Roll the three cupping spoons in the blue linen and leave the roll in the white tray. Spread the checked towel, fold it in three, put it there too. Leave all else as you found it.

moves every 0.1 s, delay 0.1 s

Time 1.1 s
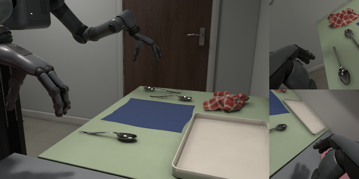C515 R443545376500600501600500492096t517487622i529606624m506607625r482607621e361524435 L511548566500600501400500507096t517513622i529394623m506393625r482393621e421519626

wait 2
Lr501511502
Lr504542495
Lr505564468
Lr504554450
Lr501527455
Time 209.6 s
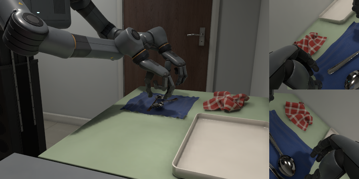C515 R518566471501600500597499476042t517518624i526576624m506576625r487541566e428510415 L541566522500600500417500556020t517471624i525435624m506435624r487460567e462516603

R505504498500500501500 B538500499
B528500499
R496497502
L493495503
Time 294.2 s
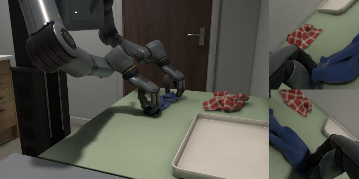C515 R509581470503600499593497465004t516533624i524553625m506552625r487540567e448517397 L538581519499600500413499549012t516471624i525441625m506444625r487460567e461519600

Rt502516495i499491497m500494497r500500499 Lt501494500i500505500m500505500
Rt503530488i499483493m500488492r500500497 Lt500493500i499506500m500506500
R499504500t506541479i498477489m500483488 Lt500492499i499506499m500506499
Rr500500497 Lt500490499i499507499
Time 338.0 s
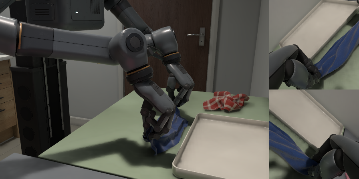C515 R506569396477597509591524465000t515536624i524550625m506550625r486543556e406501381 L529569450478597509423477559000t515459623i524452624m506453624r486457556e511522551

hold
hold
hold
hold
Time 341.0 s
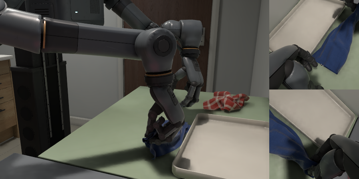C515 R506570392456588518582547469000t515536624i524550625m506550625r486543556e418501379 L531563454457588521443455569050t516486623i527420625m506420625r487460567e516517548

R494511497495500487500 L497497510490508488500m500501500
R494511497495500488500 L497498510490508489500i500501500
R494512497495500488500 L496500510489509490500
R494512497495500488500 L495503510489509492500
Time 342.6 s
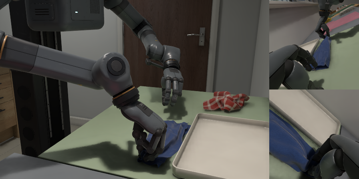C515 R502580389490599504593511465000t515536624i524550625m506550625r486543556e398503384 L524572466486593466488532594050t516487623i527420624m506420625r487460567e506510587

L500500500500500500500
hold
L501500500
L507500497
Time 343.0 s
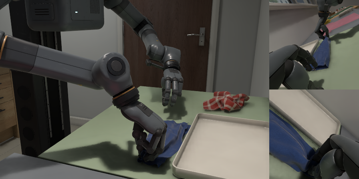C515 R502580389490599504593511465000t515536624i524550625m506550625r486543556e398503384 L525572466486593466489533594050t516487623i527420624m506420625r487460567e507509587

L514501494
L520501491
L523501490
L520500492e516492487
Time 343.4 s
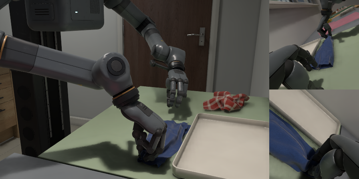C515 R502580389490599504593511465000t515536624i524550625m506550625r486543556e398503384 L530572464486593466489533594050t516487623i527420624m506420625r487460567e511508583

L516500494
L509500497
hold
hold
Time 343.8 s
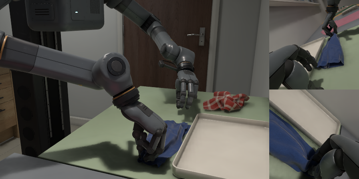C515 R502580389490599504593511465000t515536624i524550625m506550625r486543556e398503384 L537573461486593466489533594050t516487623i527420624m506420625r487460567e516505579

L505496491499502500500
L511494481498504500500
L513496472496508500500
L512499468493513501500
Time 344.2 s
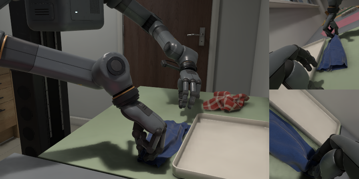C515 R502580389490599504593511465000t515536624i524550625m506550625r486543556e398503384 L540571455484592464493535593050t516487623i527420624m506420625r487460567e520506571

L510499467491515501500
L507500469491515501500
L505501476492512501500
L504501484494508501500
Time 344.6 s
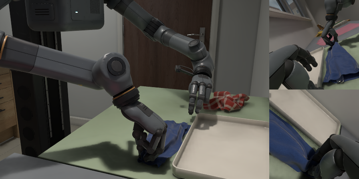C515 R502580389490599504593511465000t515536624i524550625m506550625r486543556e398503384 L543571441473586457512547588050t516487623i527420624m506420625r487460567e519513552

L502501493497504500500
L501500498
Lt500499501
hold
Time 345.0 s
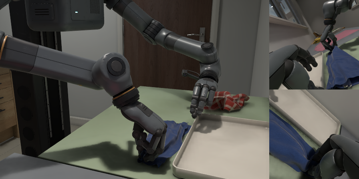C515 R502580389490599504593511465000t515536624i524550625m506550625r486543556e398503384 L544571438471584455516550585051t517487623i527420624m506420625r487460567e519514548

L500500500501500500500t500497500i500503500m500503499
L499499500504500498500t500495500i500505500m500506500
L497499500507500496500t500495500
L496498499510499494500t500499500i500500501m500500501
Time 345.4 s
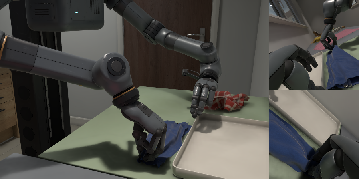C515 R502580389490599504593511465000t515536624i524550625m506550625r486543556e398503384 L543571438472587459517547587044t517484624i526424624m506424625r487460567e520512549

L494498499513499493500t501491499i500504500m500504499r500500499
L493497499514499492500t500499500i500501500m500501500r500499500
L493498498515499492500t500494499i500504499m500505499r500500499e517474498
L493498498515499492500t499502500i500499500m500499500r500500501
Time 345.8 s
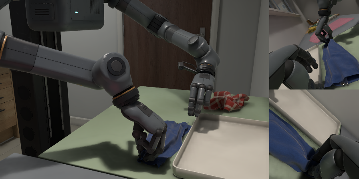C515 R502580389490599504593511465000t515536624i524550625m506550625r486543556e398503384 L541570438483596476520527594036t517479623i526426625m506427625r487460566e527503550

L493498498515498492500i500499500m500499500
L493498499515498492500
L494498499514499492500
L496499498511499494500
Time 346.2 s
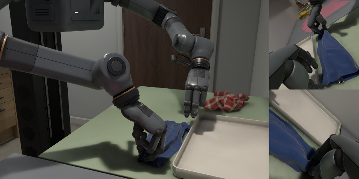C515 R502580389490599504593511465000t515536624i524550625m506550625r486543556e398503384 L539570438496600498520502598037t517480623i526426625m506426625r487460567e531495545

L497499498507499496500r500500499
L498500500
R500500500 L499500501501500499500
hold
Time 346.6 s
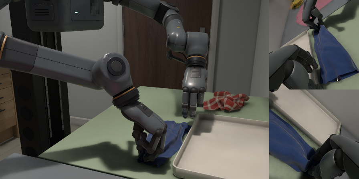C515 R502580389490599504593511465000t515536624i524550625m506550625r486543556e398503384 L538570438501600507519493598038t517480623i526426625m506426625r487460567e531494542

hold
hold
Lt500504501i500496501m500504498
Lt500513502i501486502m500517488
Lt500524500i502479501m500529468
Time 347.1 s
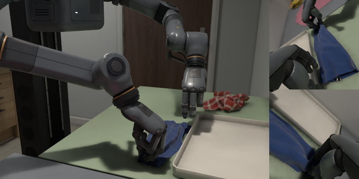C515 R502580389490599504593511465000t515536624i524550625m506550625r486543556e398503384 L538570438502600508519492598040t516482624i526424625m506428623r487460566e531494542

Lt501527498i503474498m500525459
Lt501521497m500513464
hold
hold
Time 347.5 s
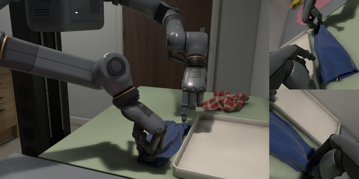C515 R502580389490599504593511465000t515536624i524550625m506550625r486543556e398503384 L538570438502600508519492598069t517512622i529395624m506456578r487460566e531494542

Lm500500497
Lt500498501i500506501
Lt500492502i499512501
Lt500489502i499515501
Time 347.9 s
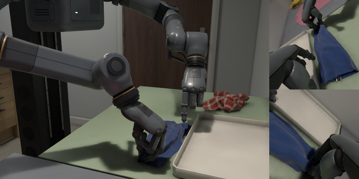C515 R502580389490599504593511465000t515536624i524550625m506550625r486543556e398503384 L538570438502600508519492598068t517512622i529399625m506456575r487460566e531494542

Lt500489501i499512500
Lt499488500i499511500
Lt499490500i499511500
Lt500489500i499512500
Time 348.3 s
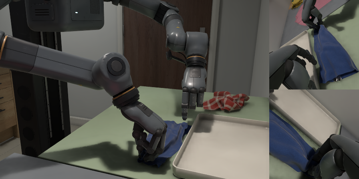C515 R502580389490599504593511465000t515536624i524550625m506550625r486543556e398503384 L538570438502600508519492598045t517497624i527415625m506456575r487460566e531494542

Lt500489500i499511500
Lt500491500i499505500
Lt500492500i500504500
Lt500502500
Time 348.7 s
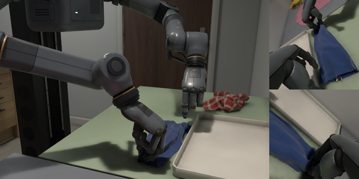C515 R502580389490599504593511465000t515536624i524550625m506550625r486543556e398503384 L538570438502600508519492598027t517485624i526426625m506456575r487460566e531494542

Lt500495499i499511498m500500499r500500499
Lt500500499i500501500m500500501r500500501
Lt500495500m500500501r500500501
Lt500497500m500500501r500500501
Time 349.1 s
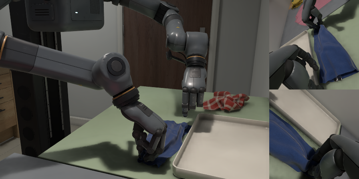C515 R502580389490599504593511465000t515536624i524550625m506550625r486543556e398503384 L538570438502600508519492598023t517483623i526430625m506456575r487460567e531494542

hold
hold
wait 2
L500502500500501500500
L500505500
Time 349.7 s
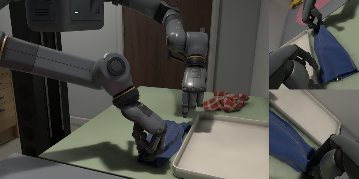C515 R502580389490599504593511465000t515536624i524550625m506550625r486543556e398503384 L538570438502600508519492598021t517480623i526428625m506456575r487460567e531494542

L500507500500501500500
L500507499500501500500
L501506499500501500500
L501506500500501500500
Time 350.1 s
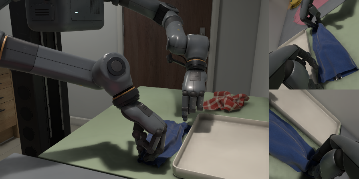C515 R502580389490599504593511465000t515536624i524550625m506550625r486543556e398503384 L538573438502600508521492598021t517480623i526428625m506456575r487460567e531496541

L500507501500501500500
L500507501500501500500
L500507500
L500508500
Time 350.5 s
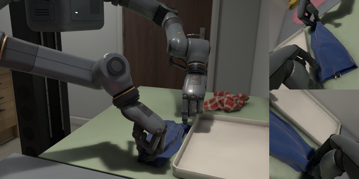C515 R502580389490599504593511465000t515536624i524550625m506550625r486543556e398503384 L539575438502600508522492597021t517480623i526428625m506456575r487460567e530496541

L500509500
L500508500
L500507500
L500506500
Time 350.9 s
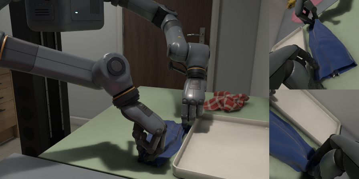C515 R502580389490599504593511465000t515536624i524550625m506550625r486543556e398503384 L538579438502600508522492597021t517480623i526428625m506456575r487460567e529498540

L500504500
hold
Li500499500
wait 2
L500501501499501497500e501497502
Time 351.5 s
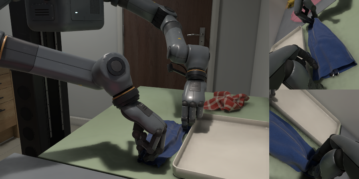C515 R502580389490599504593511465000t515536624i524550625m506550625r486543556e398503384 L538580438502600507522492597021t517480623i526429625m506456575r487460567e529499539

L499501501498501494500
L499501501496501492500i500499500
L498501501495501490500
L498501501495500491500i500498500
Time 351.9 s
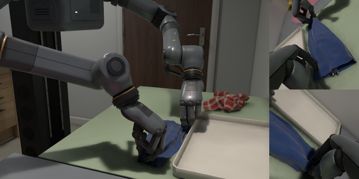C515 R502580389490599504593511465000t515536624i524550625m506550625r486543556e398503384 L538580438513599502523495597021t517480623i526429625m506456575r487460567e528500543

L499501501496500493500
hold
hold
hold
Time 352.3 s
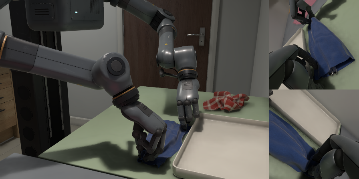C515 R502580389490599504593511465000t515536624i524550625m506550625r486543556e398503384 L538580438519598498523497597021t517480623i526428625m506456575r487460567e527502546

L500501499t500495500i500503500
L500501498
L500501497i500503500
L500500497t500496500i500503500
L500500497t500497500i500503500
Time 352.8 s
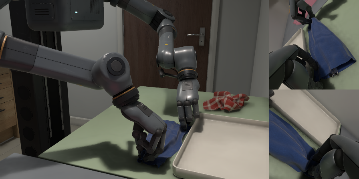C515 R502580389490599504593511465000t515536624i524550625m506550625r486543556e398503384 L538580437519598498523497597014t517475623i525432624m506456575r487460567e527502545

L500500497t500497500i500503500
L499500498t500497500i500503500
L499501498t500497500i500503501
L499501497t500496500
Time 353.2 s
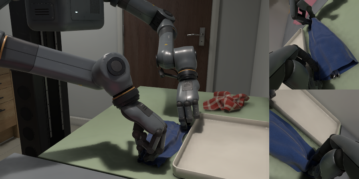C515 R502580389490599504593511465000t515536624i524550625m506550625r486543556e398503384 L538580436519598498523497597009t517471623i525436624m506456575r487460567e527502544

L500501497t500496500i500503500
L500501497t500496500i500504500
L500501497t500496500i500504500
L499501497t500496500
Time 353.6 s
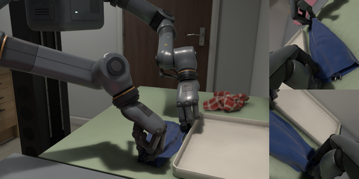C515 R502580389490599504593511465000t515536624i524550625m506550625r486543556e398503384 L537580435519598498523497597002t517467624i525441624m506456575r487460567e527502542

L499501498t500496500i500503500
L500501498t500496500i500503500
Lt500495500i500504501
L500502500t500494499
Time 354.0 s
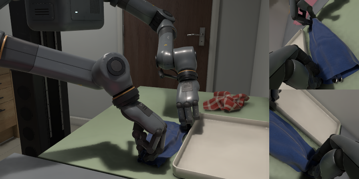C515 R502580389490599504593511465000t515536624i524550625m506550625r486543556e398503384 L537580434519598498523497597000t516466624i524444625m506456575r487460567e527503541

Lt501496500i500506500
L500502501t500500499i499507498
Li499507498
Lt502484495i499515494m500500498r500500498
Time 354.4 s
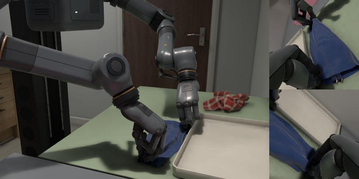C515 R502580389490599504593511465000t515536624i524550625m506550625r486543556e398503384 L537580434519598498523498597000t516464624i524449625m506456575r487460567e527503542

Lt504470487i498527485m500500497r500500497
Lt506460480i497535476
Lm500500497r500500497
Lm500500497r500500497
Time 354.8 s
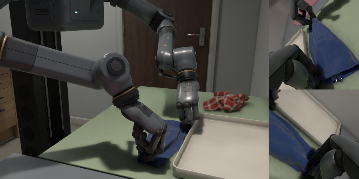C515 R502580389490599504593511465000t515536624i524550625m506550625r486543556e398503384 L537581434519598498523497597000t509452620i523460620m506456572r487460564e527503542

L500499500t512473484i498524482m500500497r500500497
L499493500t510480489i499513490m500500497r500500497
L498488501m500500497r500500497
L498486501m500500497
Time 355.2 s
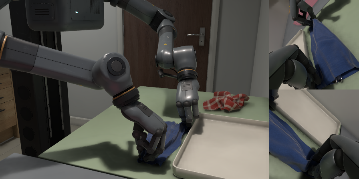C515 R502580389490599504593511465000t515536624i524550625m506550625r486543556e398503384 L536578434519598498523497597000t512445616i522468616m506453570r487460560e527502543

L498487501t509482490i499514489m500500497r500499497
L498492500m500500497
Lt508484491m500500497
Lt507491495i499509493m500500497r500499498
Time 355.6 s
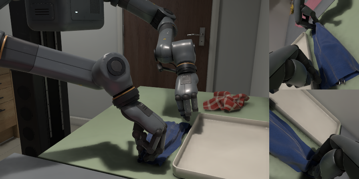C515 R502580389490599504593511465000t515536624i524550625m506550625r486543556e398503384 L536575435519598498523497597000t512442615i522467616m506452569r487459557e528501544

Lt506498499i500502498r500499498
L500500501t503501500i500498501m500500498
L501499505499500502500t502508502i501490505m500501500r500501501
L502497509498499504500t500523506i502473508m500503504r500501505
L504497512497498505500t498532507i503462508m500504507r500502510
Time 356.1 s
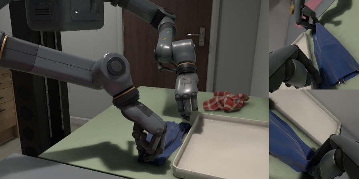C515 R502580389490599504593511465000t515536624i524550625m506550625r486543556e398503384 L536575435518598498523498597000t512445615i523465618m506452567r487458556e528500545

L504497513496498506500t498531506i503466506m500502505
L503496513496498507500t504522504i502479502m500501504
L503496513496498507500i501493500m500501502r500500503
L503497513497499506500i500498500
